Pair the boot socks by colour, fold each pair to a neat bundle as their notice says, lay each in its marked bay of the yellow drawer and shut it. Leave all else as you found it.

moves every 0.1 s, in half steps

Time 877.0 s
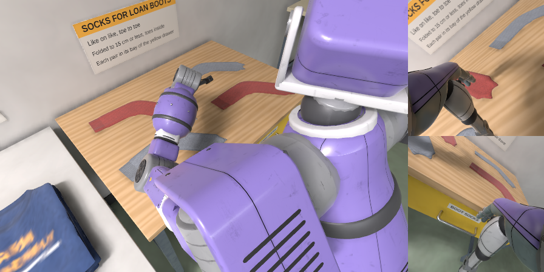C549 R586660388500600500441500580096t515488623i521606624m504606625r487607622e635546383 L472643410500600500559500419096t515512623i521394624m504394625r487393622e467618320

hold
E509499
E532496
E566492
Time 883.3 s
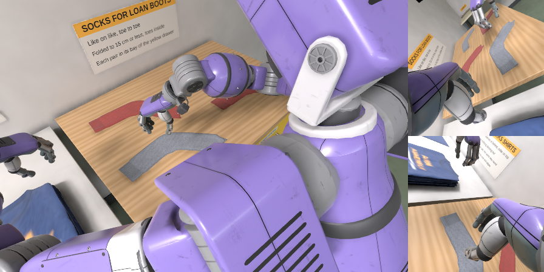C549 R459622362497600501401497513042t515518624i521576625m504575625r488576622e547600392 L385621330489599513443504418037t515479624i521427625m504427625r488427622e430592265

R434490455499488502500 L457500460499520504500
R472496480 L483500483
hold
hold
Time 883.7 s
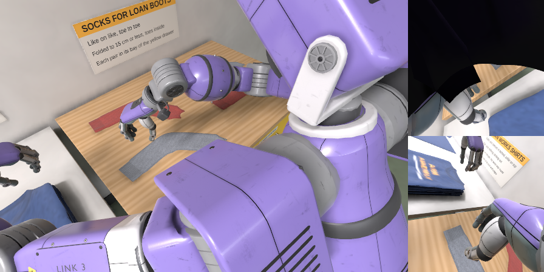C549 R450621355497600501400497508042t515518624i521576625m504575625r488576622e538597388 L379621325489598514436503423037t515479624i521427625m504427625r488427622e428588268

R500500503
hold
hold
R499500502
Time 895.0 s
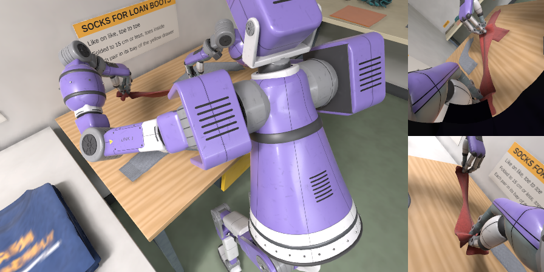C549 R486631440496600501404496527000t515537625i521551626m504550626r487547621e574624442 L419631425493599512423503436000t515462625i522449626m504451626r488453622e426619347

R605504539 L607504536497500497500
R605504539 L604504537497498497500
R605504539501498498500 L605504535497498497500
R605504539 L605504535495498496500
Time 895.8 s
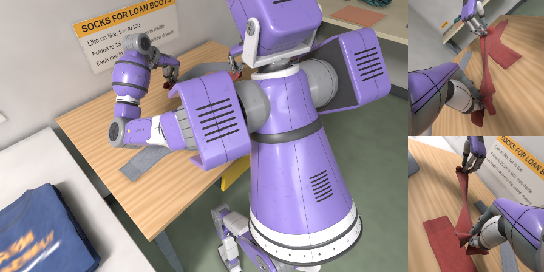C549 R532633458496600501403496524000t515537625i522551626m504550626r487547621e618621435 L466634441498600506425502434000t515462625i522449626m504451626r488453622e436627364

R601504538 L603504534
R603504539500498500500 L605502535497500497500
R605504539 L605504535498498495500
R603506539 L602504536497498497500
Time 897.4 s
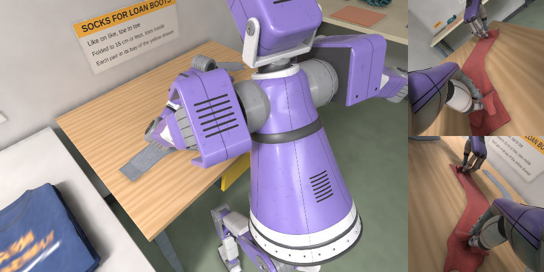C549 R584657463497600501402496522000t515537625i522552626m504550626r487547621e652614400 L519657445502600502426503432000t515462625i522449626m504451626r488453622e458641375

R510512491499500502500t500493499i500513501m500511499r499517502 L494512489t500505499i499490501m500488500r500488501
R509502495499500502500t500482499i500522499m500521500r500526501 L490502493t500514499i499484500m500484500r499479500
R509500495501500503500t500479500i500521499m500524500r500518500 L490500493t500517500i499482499m500483500r500485500
R511500496501500503500t500486500m500514500r501508498 L491500492t500511500i500488499m500489500r501492499
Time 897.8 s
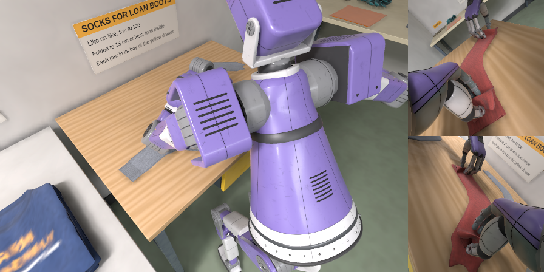C549 R586659461495600501403494522038t515521625i521573625m504573626r487572623e652616397 L517659442502600502426503433028t515475624i521432626m504433625r487433622e457642373

R511500496t500495500i500504500m500506499r501505499 L492496492i500495499r501495500
R511500496499500502500 L492482492
R511500496501500503500 L492464494r500497500
R511502496501500503500 L489444491
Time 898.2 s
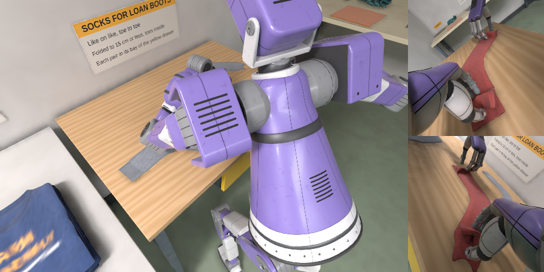C549 R588659461493600502403493522042t515518625i521575625m504576625r488575622e652618394 L515655441502600502426503433032t515477624i521429625m504430625r488429622e455641373

R509500495 L487434490
L491454492
L497482497497500501500
hold
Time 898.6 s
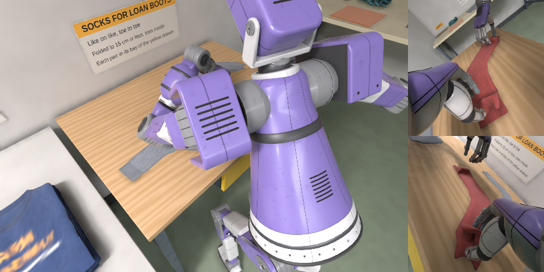C549 R589659460492600502403492522042t515518625i521575625m504576625r488576622e652619393 L514645439502600502426503432033t515477624i521429625m504430625r488429622e453637376

hold
hold
R500510500 L492496494t500503500i500497500m500497500r500497500
R500520500499500502500t500505500i500497500m500498500r500497500 L485494489
Rt500507500i500495500m500496500r500495500 L480494485
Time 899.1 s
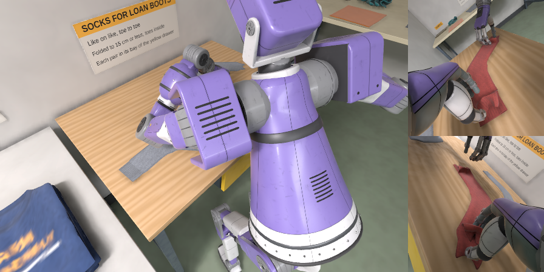C549 R590660460492600502403492522042t515518625i521575625m504576625r488575622e652619393 L513645439502600501426502432035t515478624i521428625m504428626r488427622e452637375

R497510501i500495500m500496500r500495500 L483494484
R495510502501500503500t500506500i500495500m500496500r500495500 L482492486
R495510502t500505500i500495500m500496500r500495500 L481492488499500502500
R494510499500500504500t500505500i500495500m500496500r500495500 L480494487
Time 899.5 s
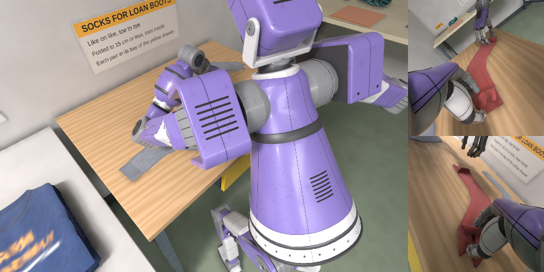C549 R589660460491600502403491522030t515524625i521568625m504570625r488568622e651619393 L508643435502600501426502433038t515480624i521426625m504427626r488426622e449636372

R493510501500500504500t500505500i500495500m500496500r500495500 L481494488
R493510501499500506500t501505500i500494500m500496501r500495500 L482492486
R496510500501500507500t501505500i500494500m500496501r500495500 L482492486
R496510500501500507500t501505500i500494500m500495500r500495500 L482494486
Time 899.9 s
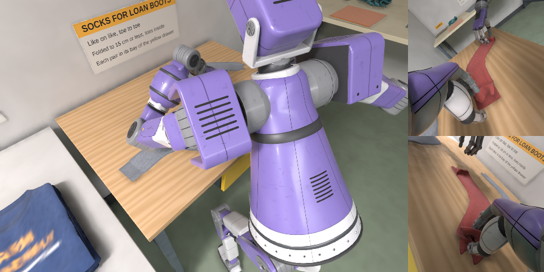C549 R587660461488599503403488522020t514528625i521562626m504565626r488562622e651621393 L505642431501600502426502432038t515480624i521426625m504427626r488426622e446635369

R494510499501500507500t501505500i500494500m500494500r500495500 L482494486497502501500
R493510501t500505500i500493500m500494500r500495500 L482494486
R493510501500500504500t500505500i500493500m500494500r500495500 L481492488
R493510501t500505500i500492499m500494499r500495500 L481492488
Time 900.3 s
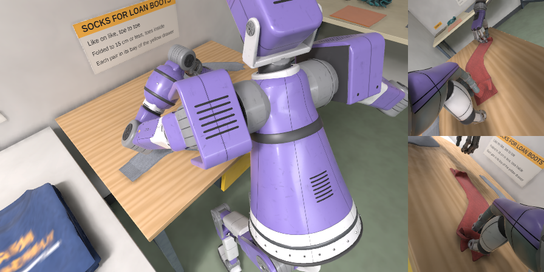C549 R586660461485599504404485522008t515534625i522555627m504558626r488555622e650622392 L501640428501600501426501433038t515480624i521426625m504427626r488426622e443634366

R493510501t500505500i500491498m500494499r500494500 L482494486
R493510501t501501500m500494500r500494500 L482494486
R494510499i499496499m500494500r500495500 L481494488499500502500
Rm500494499 L483494488
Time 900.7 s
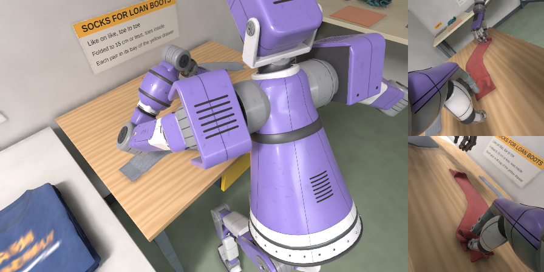C549 R585660461485599504404484522004t514532625i522551626m504552626r488548622e650622393 L497639425500600500426501433038t515480624i521426625m504427626r488426622e441633363

R496506498499498502500t501507499i499496499m500498499 L484492487
R484478497500494500500t501512497i499494498m500498498 L491496492
R467446495500490500500t502517496i499491497m500497498
R454430491501482498500t502517495
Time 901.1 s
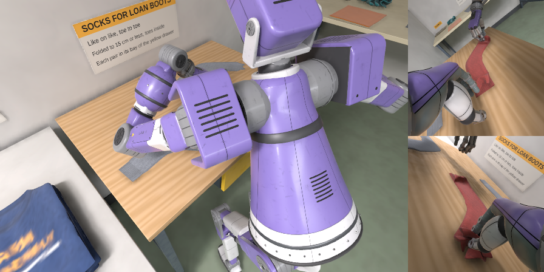C549 R582657461485599503403484519003t515533625i521551626m504551626r488547622e650620396 L495638423500600500426500433038t515480624i521426625m504427626r488426622e439633361

R447434488500476496500m501496498
R439444489500472496500i498489496e502430566
R438458488502470496500
R442468488502472496500e484452561
